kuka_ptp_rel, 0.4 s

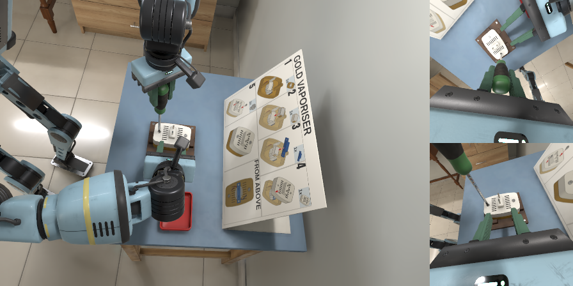R joints 93 9 -70 49 -64 75 -84, 569 47 94, -30 76 -58, 93 36 0, 42. L joints 123 26 -89 95 95 -92 -140, 513 92 220, 0 -1 -100, -49 -87 1, 29. Torso joints 398. Camera 689 -266 758, -3 49 -87, 91 38 18

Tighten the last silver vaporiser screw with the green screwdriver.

R: PTP_REL {A1 -0.07, A2 0.30, A3 -0.02, A4 0.67, A5 -0.06, A6 -0.19, A7 0.29}
L: PTP_REL {A1 1.18, A2 -0.20, A3 1.05, A4 -0.31, A5 1.17, A6 -1.44, A7 1.52}
L: GRIP(0.4)
